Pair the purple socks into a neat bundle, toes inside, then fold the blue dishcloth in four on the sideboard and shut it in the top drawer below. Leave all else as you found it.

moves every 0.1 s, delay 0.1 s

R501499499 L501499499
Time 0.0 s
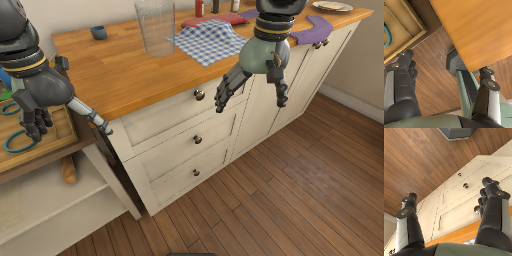C547 R534566331500600500400500502126t500425645i523574647m500574647r477574647e592494284 L433574318501600501600499498126t500576645i523426647m500426647r477426647e379501267 E501547

L500498499
R500496499e499497501 L500496499e501497501
R500492499e499493501 L501492499e501493501
R500489499e500489501 L501489499e501489502
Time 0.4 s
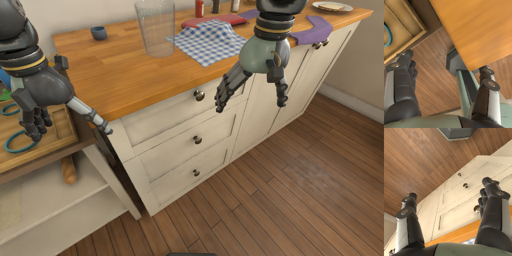C547 R534566331500600500400500502126t500425645i523574647m500574647r477574647e592494284 L433574318501600500600499498126t500576645i523426647m500426647r477426647e379501266 E501547

R501486499e500487501 L501486499e500486502
R501483499e500483501 L500483499e500483501
R501480499e499481501 L500479499e501480501
R500476499e499479501 L501476499e501478501
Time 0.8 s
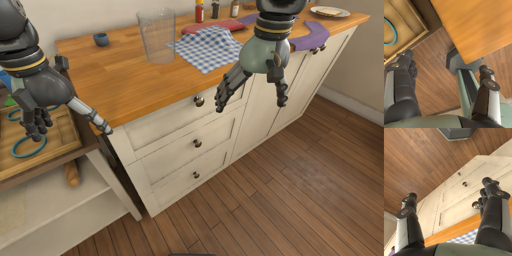C547 R535566331500600500400500502126t500425645i523574647m500574647r477574647e592495284 L433574318501600500600499498126t500576645i523426647m500426647r477426647e379502266 E501547

R500474499e498478500 L501474499e502477501
R501476499e498478500 L500475499e502478501
R501477499e499479500 L500477499e501479501
R500478499e499480501 L501479499e501479501
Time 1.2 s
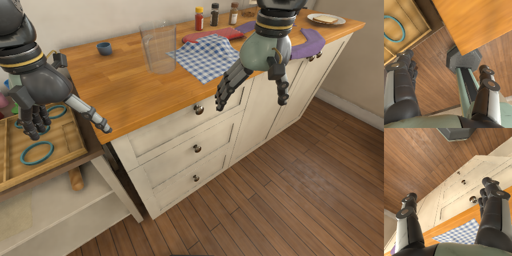C547 R535565331500600500400500502126t500425645i523574647m500574647r477574647e592494284 L433573318501600500600499498126t500576645i523426647m500426647r477426647e379501266 E501547

R500480499e499481501 L501480499e501480501
R501480499e499481501 L501479499e501480501
R501480499e500481501 L501479499e501480502
R500479498e500480501 L501479499e501480502
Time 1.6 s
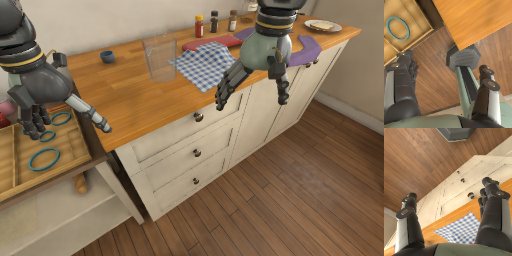C547 R535564331500600500400500502126t500425645i523574647m500574647r477574647e592494284 L433572318501600500600499498126t500576645i523426647m500426647r477426647e380501266 E501547

R500480499e499480501 L500480499e500480502
R501479499e499480501 L500479499e501479501
R501479499e499480501 L501479499e501479501
R500479499e500480501 L501479499e501479502
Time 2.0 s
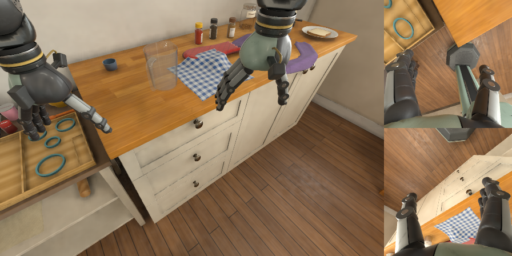C547 R535564331500600500400500502126t500425645i523574647m500574647r477574647e592494284 L433573318501600500600499498126t500576645i523426647m500426647r477426647e380501266 E501547

R501479499e499480501 L501478498e501480502
R501478499e499480501 L500478499e501479501
R500479498e499480501 L500480499e501480501
R500480498e499481501 L501480499e501480502
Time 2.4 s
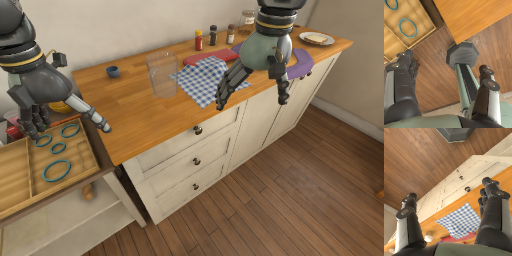C547 R535564331500600500400500502126t500425645i523574647m500574647r477574647e592494284 L433572318501600500600499498126t500576645i523426647m500426647r477426647e380501266 E501547

R501480499e499481501 L501479499e501480502
R501480499e500481501 L501480499e501480502
R501480499e500481502 L501480499e500480502
R501479499e499480501 L500478498e501479501
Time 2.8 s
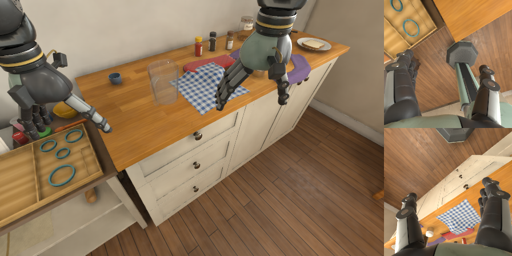C547 R534564331500600500400500502126t500425645i523574647m500574647r477574647e592494284 L433573318501600500600499498126t500576645i523426647m500426647r477426647e380501266 E501547

R501479499e499480501 L500478498e501479501
R500479498e499480501 L501479499e501480502
R500479498e499480501 L501480499e501480502
R501479499e499480501 L501479499e501480501
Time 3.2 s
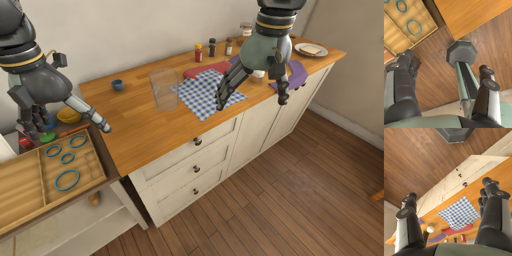C547 R534564331500600500400500502126t500425645i523574647m500574647r477574647e592494284 L433573318501600500600499498126t500576645i523426647m500426647r477426647e379501266 E501547

R501479499e499480501 L501478499e501479501
R501479499e499480501 L501479499e501479502
R500480499e499480501 L501480498e501480502
R500479499e499480501 L500479498e501480501
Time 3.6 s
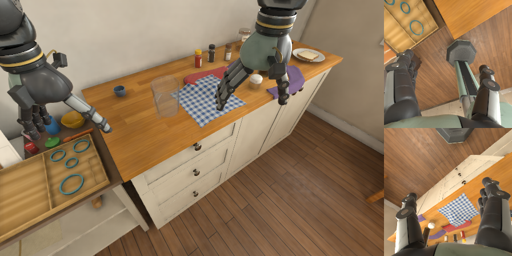C547 R535564331500600500400500502126t500425645i523574647m500574647r477574647e592494284 L433573318501600500600499498126t500576645i523426647m500426647r477426647e380501266 E501547

R501480498e499481501 L500480499e501480502
R501480498e500481501 L501480499e501480502
R501480499e499481501 L501479499e501480502
R501480499e499481501 L501479499e501480502
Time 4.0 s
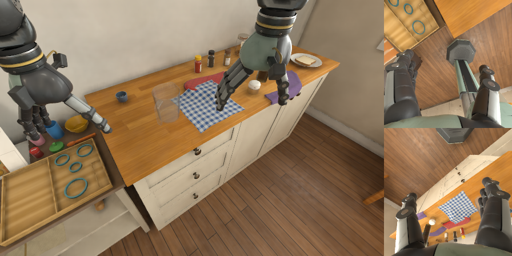C547 R535565331500600500400500502126t500425645i523574647m500574647r477574647e592493284 L433573318501600500600499498126t500576645i523426647m500426647r477426647e380500266 E501547

R501480499e499481502 L501480499e501480502
R500481498e499481502 L501481498e501480502
R500483498e500482502 L500482498e500481502
R501485499e501483503 L500485499e499483503
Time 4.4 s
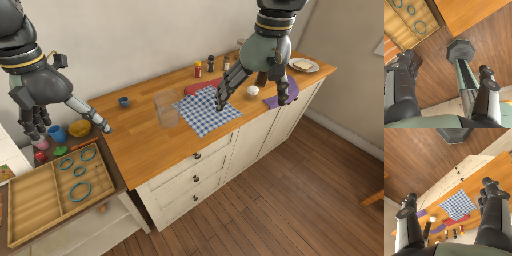C547 R534565331500600500400500502126t500425645i523574647m500574647r477574647e592493284 L433573318501600500600499498126t500576645i523426647m500426647r477426647e379500266 E501547

R501489499e500488502 L501489499e500487503
R501493499e499493501 L501493499e501492501
hold
L501497498
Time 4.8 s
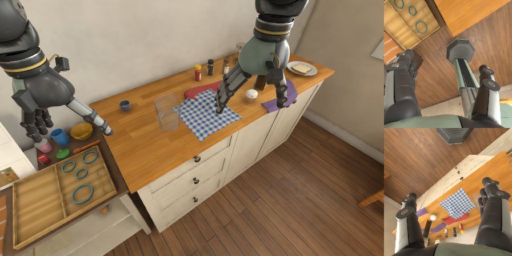C547 R535567331500600500400500502126t500425645i523574647m500574647r477574647e592494284 L433575318501600500600499498126t500576645i523426647m500426647r477426647e379501266 E501547

hold
hold
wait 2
B501497501
B503493503
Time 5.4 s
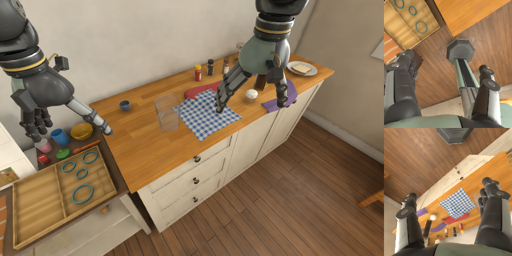C547 R535566331500600500400500502126t500425645i523574647m500574647r477574647e592493284 L433574318501600500600499498126t500576645i523426647m500426647r477426647e379501266 E501547

B505488505
B507484506
B509479507
B510475509
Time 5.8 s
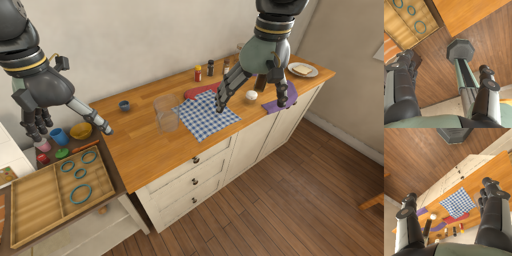C547 R535566331500600500400500502126t500425645i523574647m500574647r477574647e593494284 L433574318501600500600499498126t500576645i523426647m500426647r477426647e380500267 E501547

B512471511
B513468512
B515464514
B517460515
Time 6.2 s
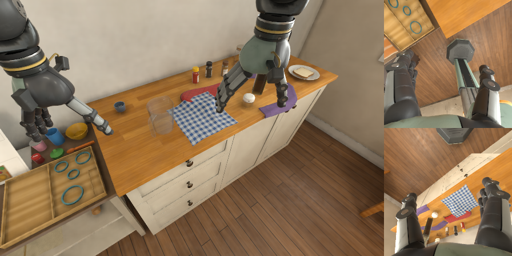C547 R535566331500600500400500502126t500425645i523574647m500574647r477574647e593494284 L433574318501600500600499498126t500576645i523426647m500426647r477426647e380500266 E501547

R502499499 B519457516
B521453518
B521451519
B523447520
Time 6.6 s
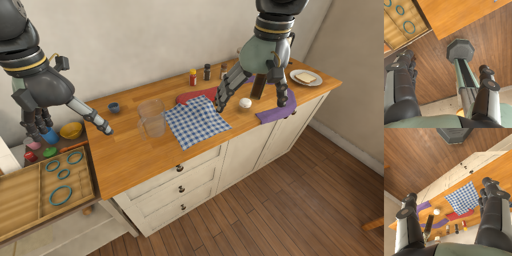C547 R535566331500600500400500502126t500425645i523574647m500574647r477574647e593493284 L433574318501600500600499498126t500576645i523426647m500426647r477426647e380500267 E501547

B524445521
B525442523
B526439524
B527438523
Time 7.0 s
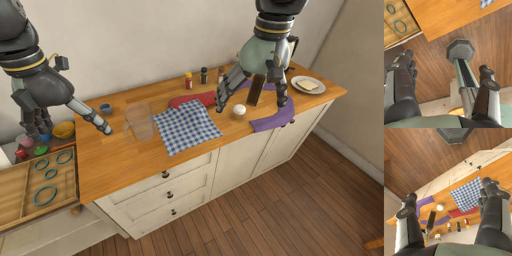C547 R535566331500600500400500502126t500425645i523574647m500574647r477574647e595493287 L433574318501600501600499498126t500576645i523426647m500426647r477426647e383501267 E501547

B528436524
B528436525
B529433526
B530433526
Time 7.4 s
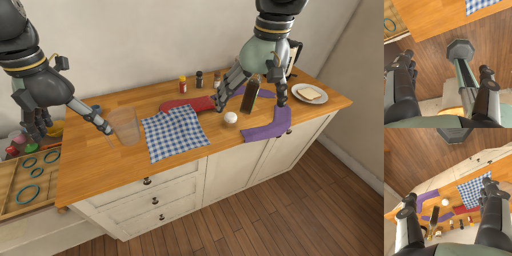C547 R534566331500600500400500502126t500425645i523574647m500574647r477574647e592493284 L433574318501600500600499498126t500576645i523426647m500426647r477426647e379500266 E501547

B530432526
B530432526
B530431526
B530432526
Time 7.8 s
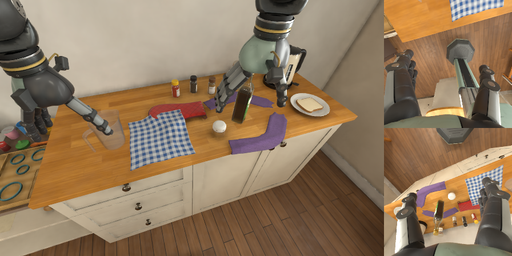C547 R535566331500600500400500502126t500425645i523574647m500574647r477574647e592493284 L433574318501600500600499498126t500576645i523426647m500426647r477426647e379501266 E501547

B530431526
B529433526
B529433525
B528435525
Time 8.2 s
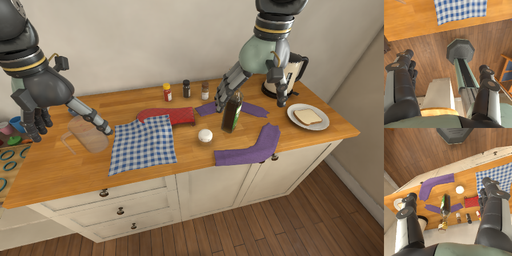C547 R534566331500600500400500502126t500425645i523574647m500574647r477574647e592493284 L433574318501600500600499498126t500576645i523426647m500426647r477426647e379500266 E501547

B528437524
B527438524
B526440523
B525442522
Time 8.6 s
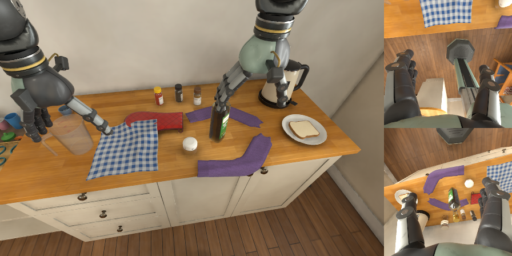C547 R534566331500600500400500502126t500425645i523574647m500574647r477574647e592493284 L433574318501600500600499498126t500576645i523426647m500426647r477426647e379500266 E501547

B524446521
B522448520
B521450519
B520455517
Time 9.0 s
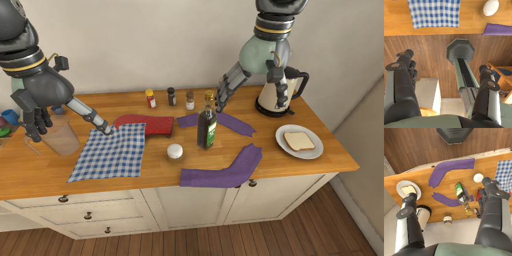C547 R534566331500600500400500502126t500425645i523574647m500574647r477574647e592493284 L433574318501600500600499498126t500576645i523426647m500426647r477426647e379500266 E501547

B519457516
B516461515
B515464514
B513469512
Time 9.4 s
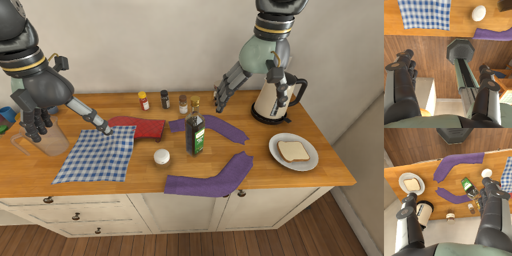C547 R534566331500600500400500502126t500425645i523574647m500574647r477574647e592493284 L433574318501600500600499498126t500576645i523426647m500426647r477426647e379500266 E501547

B511473510
B510476509
B509481508
B507485506
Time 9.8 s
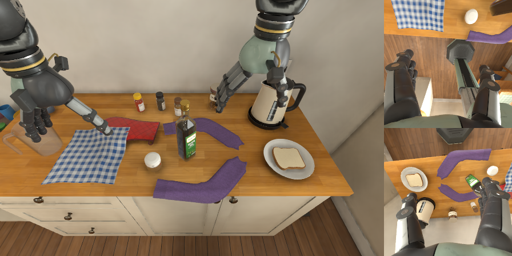C547 R534566330500600500400500502126t500425645i523574647m500574647r477574647e592493284 L433574317501600500600499498126t500576645i523426647m500426647r477426647e379500266 E501547

B504489504
B502494502
hold
hold
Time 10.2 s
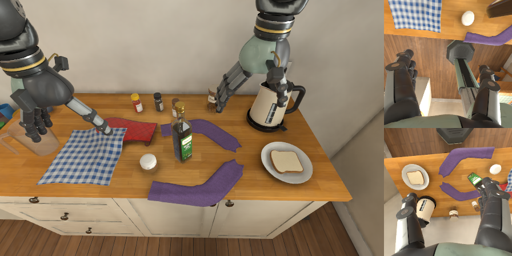C547 R534566330500600500400500502126t500425645i523574647m500574647r477574647e592493283 L433574317501600500600499498126t500576645i523426647m500426647r477426647e378500265 E501547

hold
hold
hold
hold
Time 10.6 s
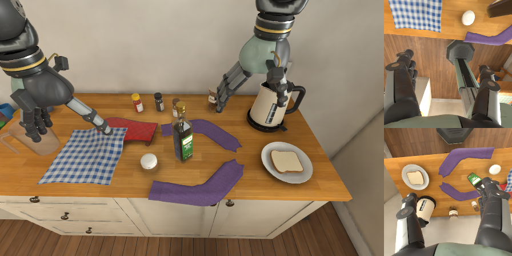C547 R535566331500600500400500502126t500425645i523574647m500574647r477574647e593493284 L433574318501600500600499498126t500576645i523426647m500426647r477426647e380501266 E501547

hold
hold
hold
hold
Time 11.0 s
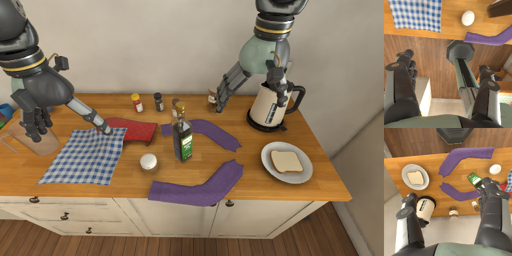C547 R534566331500600500400500502126t500425645i523574647m500574647r477574647e592493284 L433574318501600500600499498126t500576645i523426647m500426647r477426647e379500266 E501547

E500502
E498512
E497522
E497522
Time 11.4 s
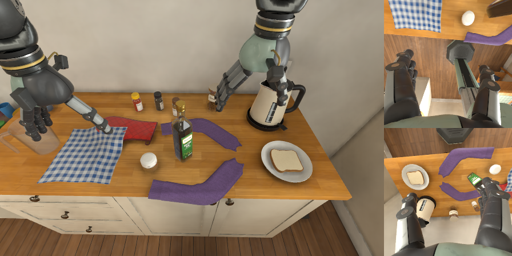C548 R534566331500600500400500502126t500425645i523574647m500574647r477574647e592493284 L433574318501600500600499498126t500576645i523426647m500426647r477426647e379500266 E501548

hold
hold
hold
hold
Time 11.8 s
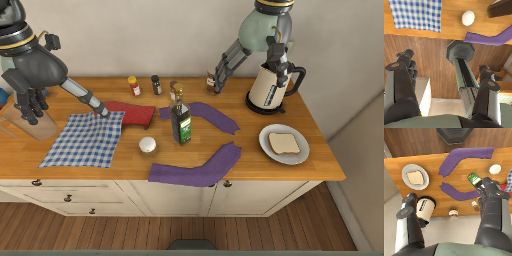C552 R533564332500600500400500501126t500425645i523574647m500574647r477574647e592492286 L432572318501600500600499499126t500576645i523426647m500426647r477426647e379499266 E500552

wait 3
Li500498499r500498499
Li500490495r500490495
Li500486493r500486493
Li500480489r500480489
Li500485491r500485491
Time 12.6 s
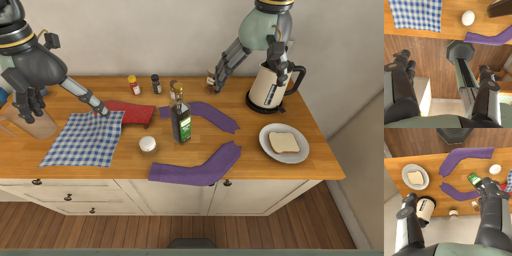C553 R533564332500600500400500501126t500425645i523574647m500574647r477574647e592492286 L432572318501600500600499499126t500576645i523418643m500426647r477418643e379499266 E500552

Li500487491r500487491
Li500491493r500491493
hold
hold
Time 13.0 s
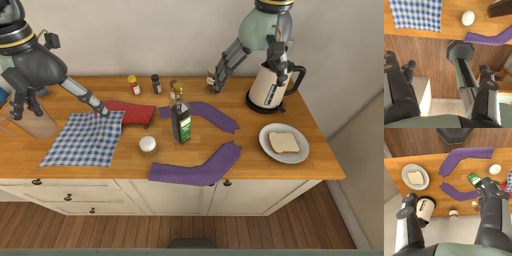C553 R533564332500600500400500501126t500425645i523574647m500574647r477574647e592492286 L432572318501600500600499499126t500576645i523400632m500426647r477400632e379499266 E500552

Ri500503499r500503499
Ri500511495r500511495
Ri500517491r500517491
Ri500521487r500521487
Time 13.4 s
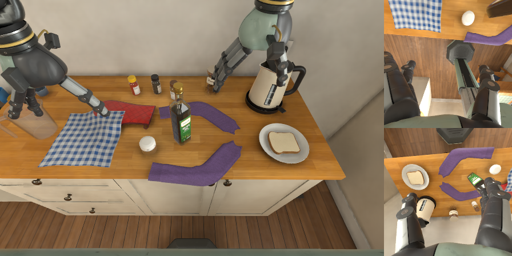C553 R533564332500600500400500501126t500425645i523577646m500574647r477577646e592492286 L432572318501600500600499499126t500576645i523398630m500426647r477398630e379499266 E500552

Ri500517489r500517489
Ri500511492r500511492
Ri500507494r500507494
hold
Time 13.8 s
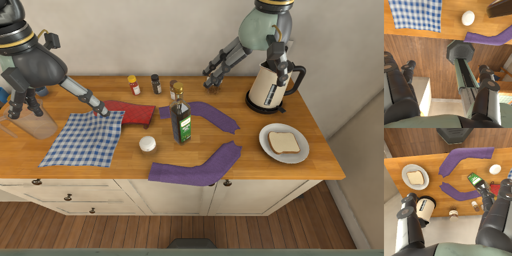C553 R533564332500600500400500501126t500424645i523599632m500574647r477599632e592492286 L432572318501600500600499499126t500576645i523398630m500426647r477398630e379499266 E500552

hold
R501504501500497500500t500504500m500496500e498499501 L503503504500497500500t500496500m500504500
R503511505500492500500t500507500m500493500e496498500 L507509511501492500500t500493500m500508500e509494507
R504517510500487500500t500510500m500490500e494496499 L510514519502487499500t500490500m500510500e512494512
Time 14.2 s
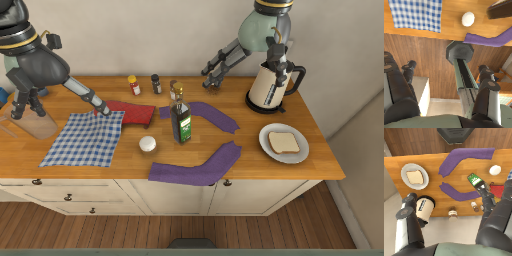C552 R533566333500600500400500497126t500427645i523602629m500571647r477602629e591491286 L433574320501600500600499503126t500573645i523398630m500429647r477398630e379499267 E500552

R505521513500484500500t500511500m500490500e493497500 L513517524502484499500t500489500m500510500e512500519
R505523514501482501500t500509500m500490500e495502505 L514519526502482498500t500491500m500510500e511504525
R504524514501481501500t500508499m500490499 L514519526503482498500t500492500m500511500
R504523513500481500500t500506499m500489499 L514519526503481499500t500494500m500511500
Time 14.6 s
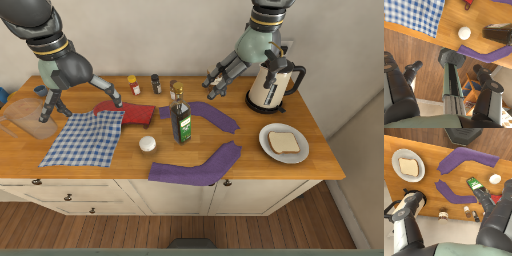C553 R535575339500600499404500473103t500438646i523602629m500559647r477602629e589491287 L438582330502600503596497527103t500562646i523398630m500441647r477398630e384498274 E500552

R505522512500482500500t500506500m500489500 L514519525503481499500t500494499m500511500
R505523513501482500500t500507500m500489500e499514514 L514519525503481498500t500494499m500511500
R504523513501482500500t500508500m500489500e498514514 L513518525503482498500t500493499m500511500
R504522513501481500500t500509500m500489500e495511512 L513518525503482499500t500492500m500512500
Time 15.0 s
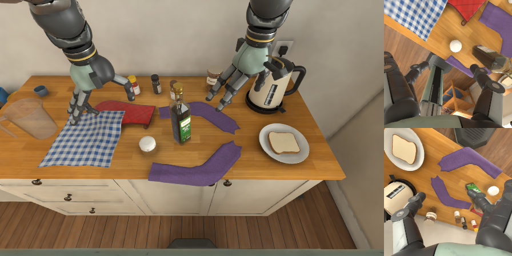C553 R536584344500600499413500450086t500444645i523602629m500547647r477602629e588495292 L443589340503600506586494550085t500556645i523398630m500453647r477398630e390501284 E500552

R504522512500481500500t500509500m500488500e494509511 L513518524502482499500t500491500m500512500
R504523512500481500500t500509500m500488500e496514514 L514519525502482498500t500491500m500512500
R504522513501482500500t500509500m500489500e499519515 L513518525503482498500t500491500m500511500
R504523513501482500500t500509500m500495500e498518514 L513519525503482499500t500491500m500505500
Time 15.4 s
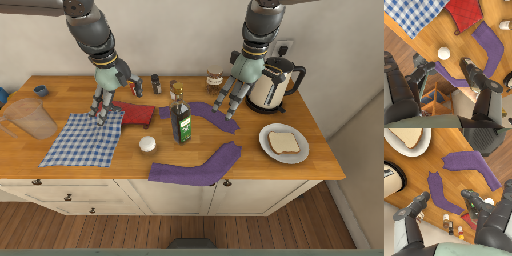C553 R538595350500600499431500427063t500453645i523602629m500534647r477602629e587500297 L449598352503600510569491572063t500547645i523398630m500467647r477398630e396505294 E500552

R504523513500482500500t500509500m500496500e496517514 L514519525503482499500t500491500m500504500
R504524513500482500500t500510500e497521515 L514520526503482499500t500490500
R505527514500483500500t500511500e498524515 L514522527502483499500t500489500
R504525512501486500500t500503499m500494499 L513522524502486499500t500497499m500506498
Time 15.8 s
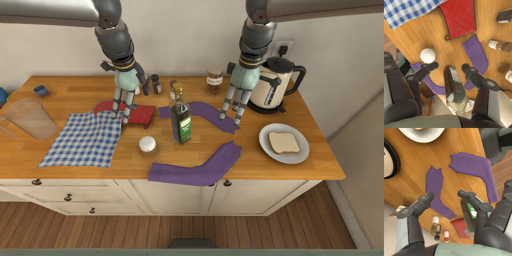C553 R540607358500600499457499410045t500464645i523602629m500527646r477602629e586508303 L455608366501599514543487589045t500536645i523398630m500473647r477398630e405511303 E500552

R503520509501491500500t500511497i500498502m500481494r500498502 L510518518502491499500t500489497i500502502m500519494r500502502
R502515505500494500500t500503499i500501500m500501500r500501500e498516509 L507514512502494499500t500498500i500500499m500499500r500500499
R501511503500496500500t500505499i500500501m500499500r500500501e500517508 L505510508501496499500t500498500m500498501
R501510502501497500500t500500501i500501499m500510503r500501499e499514507 L504509507501497500500t500499501i500498498m500490503r500498498
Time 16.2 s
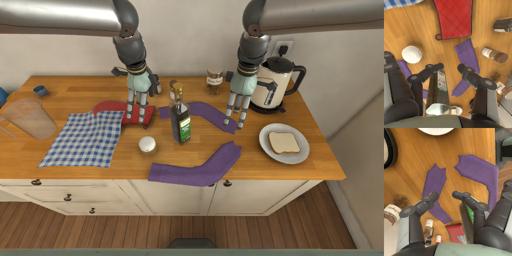C553 R541615362500600499469499405029t500472644i523602629m500519645r477602629e585515306 L459616373500599515531485594030t500529644i523400631m500482645r477400631e412518309 E500552

R501510503501498500500 L504509507501498500500i500498498r500498498
R501510504500499500500i500501499r500501499 L504509507501498500500
R501511503500499500500i500504497r500504497 L503510506m500498500
R501510503500498500500 L503510506500499500500
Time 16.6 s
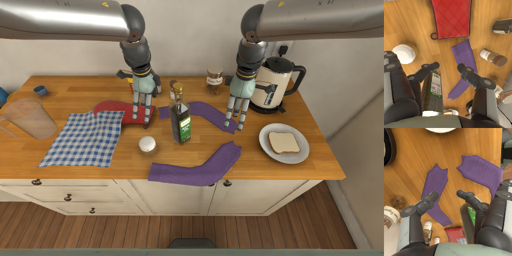C553 R541620364500600500472500404036t500472645i523600631m500525647r477600631e585519309 L461620377500599516528485595035t500528645i523401633m500475647r477401633e415521312 E500552

R501510502i500502498r500502498 L503510506i500497498r500497498
R501510502 L504511506
R501510502 L504511506501499500500i500496496r500496496
R501510503e499514505 L503510505
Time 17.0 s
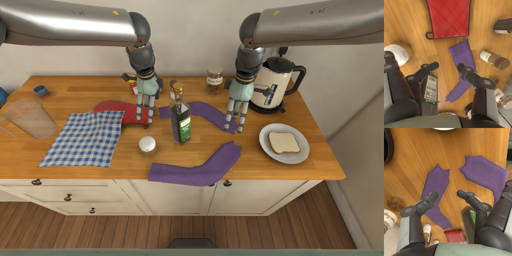C553 R542625365500600499474499404036t500472645i523603629m500526647r477603629e584522310 L463625380500599516527485595036t500528645i523400631m500474647r477400631e419525314 E500552

R501511502e500515505 L503510505r500498498
R501512502e498514505 L504511506
R501511503 L504511506
R501511502 L503511505
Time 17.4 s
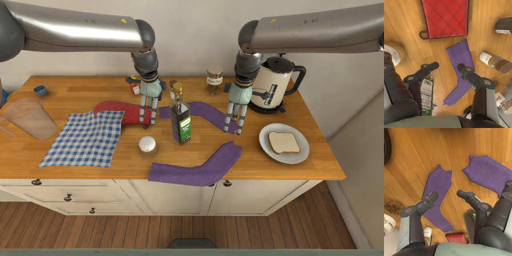C553 R542630367500600499474499404036t500472645i523603629m500526647r477603629e584527312 L464630383500599516526485595036t500528645i523398629m500474647r477398629e422528316 E500552

R501511502 L503511505
R501511502 L503511505
R501510502 L503510506e509516505
R501510503 L503511506
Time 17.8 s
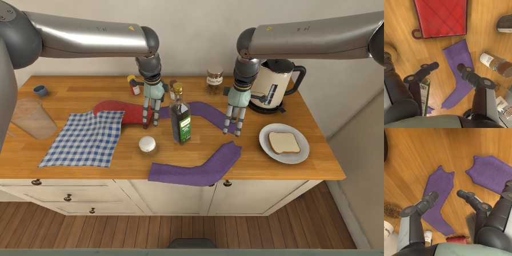C553 R543635368500600499474499404036t500472645i523603629m500526647r477603629e583531313 L466635386500599516526484595036t500528645i523397629m500474647r477397629e426532318 E500552

R500511503 L503510506
R500511502 L503510505
R501511502 L504511505
R501510502e498514503 L504511505
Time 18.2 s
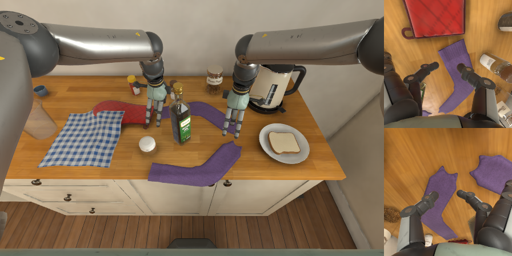C553 R543640370500600499474499404036t500472645i523603629m500526647r477603629e582534314 L467640389500599516526485595036t500528645i523397629m500474647r477397629e429538319 E500552

R501510502e499516503 L503509505
R501507501 L502507503
R500503500 L500503501e506511502
hold
